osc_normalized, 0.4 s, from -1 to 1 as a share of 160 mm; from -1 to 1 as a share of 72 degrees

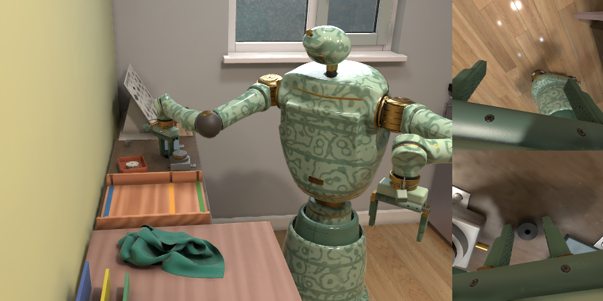R 317 -590 16, -1 0 -100, -13 -99 1, 41. L 538 390 139, 0 0 -100, 0 -100 0, 110. Camera 1647 638 779, -76 -53 -38, -58 81 2

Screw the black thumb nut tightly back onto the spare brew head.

[0.001, 0.003, -0.001, 0.000, 0.002, 0.000, 0.98, 0.000, 0.000, 0.000, 0.000, 0.000, 0.000, -1.00]
